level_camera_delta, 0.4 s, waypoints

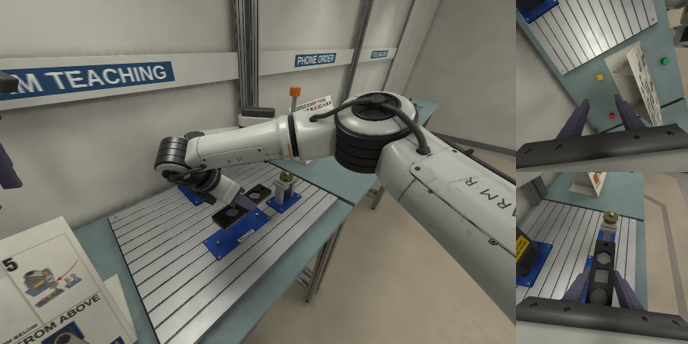R -40 373 398, 40 81 44, 75 -1 -67, 54. L -476 226 264, -12 99 -7, 42 -1 -91, 61. Base. Camera 505, 0 56 83, 100 0 0

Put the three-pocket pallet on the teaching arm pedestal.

R478561505501507501490 L433523442500500501500 B500500500
